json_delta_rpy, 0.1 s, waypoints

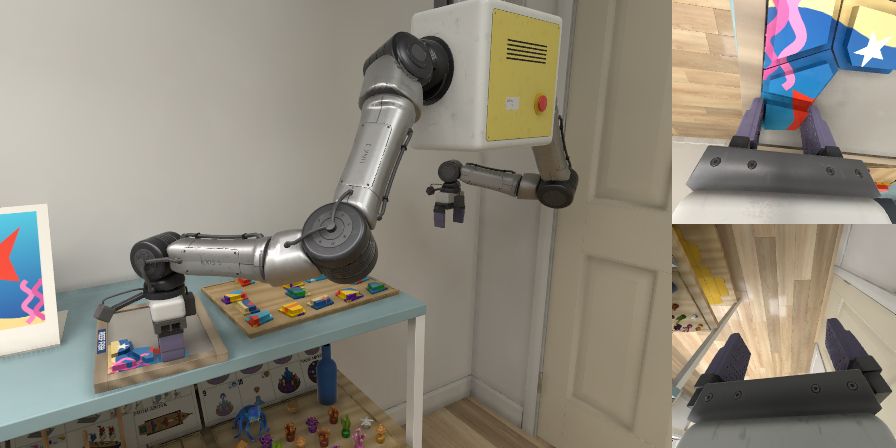R 338 -355 940, 0 0 -100, 0 -100 0, 94. L 204 656 891, 0 0 -100, 97 -23 0, 48. Base. Camera -565 893 1287, 75 -62 -23, -64 -77 -2

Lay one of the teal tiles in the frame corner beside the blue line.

{"right": {"position": {"x": -0.1, "y": -0.4, "z": 1.1}}, "left": {"position": {"x": 0.0, "y": 0.0, "z": 20.0}, "rotation": {"roll": -0.1, "pitch": -0.1, "yaw": 0.0}}, "base": {"forward": 0.1, "left": 0.0, "turn_left": 0.0}}
